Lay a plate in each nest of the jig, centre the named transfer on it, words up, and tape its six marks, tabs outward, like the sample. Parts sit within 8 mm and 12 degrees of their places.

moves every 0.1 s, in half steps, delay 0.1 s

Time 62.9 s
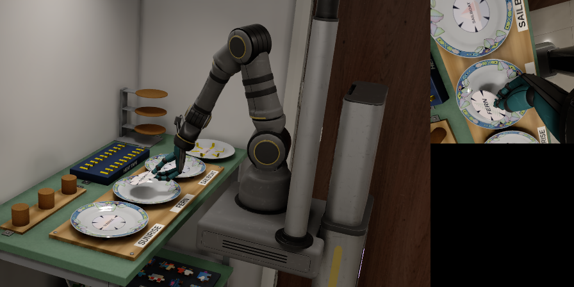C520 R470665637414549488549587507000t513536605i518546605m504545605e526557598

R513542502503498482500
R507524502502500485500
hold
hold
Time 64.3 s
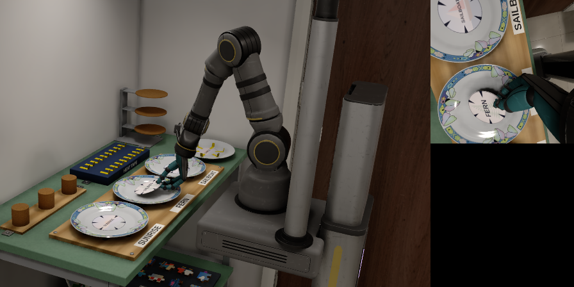C520 R473672637419557488557582508000t513535605i517546605m504545605e520559599

R498508499504500465500t500499500i500501500
R496508501505500455500t500498500i500502500m500502500
R494508502507500448500t500497500i499502500m500502500
R494504502508500443500t500497500i500503500m500503500
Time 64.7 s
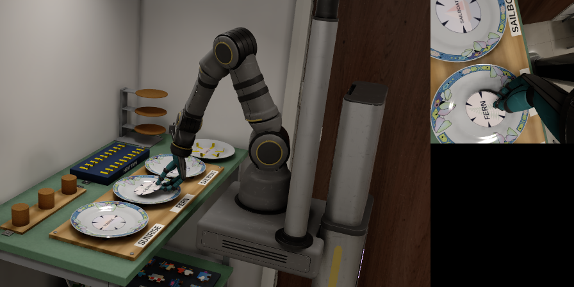C520 R473673636427568489567574509000t513534605i518547605m504547605e516560596

R494504502509500445500t500491500i500507500m500507500
R494502502507500448500t500493500i500506500m500505500
R503498503508500462500i500503500
R511492503
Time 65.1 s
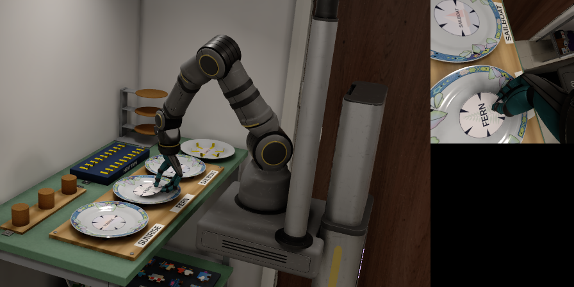C520 R473674636449586492585552512013t513527605i518553605m504552605e506566588

R516470504502500493500
R516448504499500502500
R514426504498500509500
R511416503497500511500
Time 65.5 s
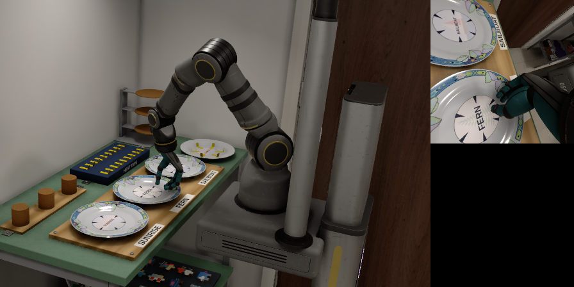C520 R475671637457590494589544513015t513525605i518553605m504553605e506566586

R509424503499500511500
R509442502498500509500
R504464501
hold
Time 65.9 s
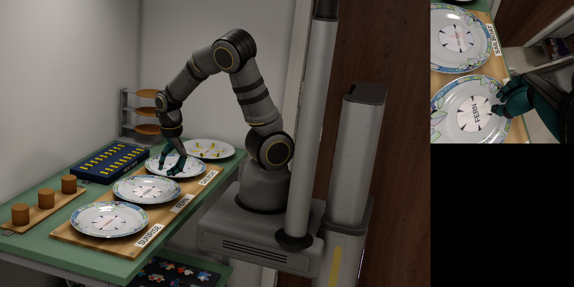C520 R476660637452587493586549513015t513525605i518553605m504553605e517559587

hold
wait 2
Ri500501500
Rt500496501i500506502m500498498
Rt500485502i499517503m500488488
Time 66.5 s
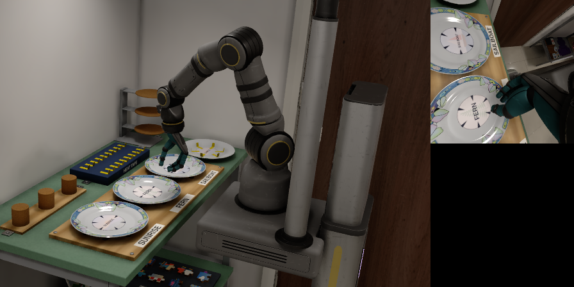C520 R476658637451587493586550513015t513525605i518553605m504553605e520558587

R501500502t500473500i497528500m501485474
Rt500469498i496528497m501487465
Rt500477497i496520496m501494473
Rt500487497
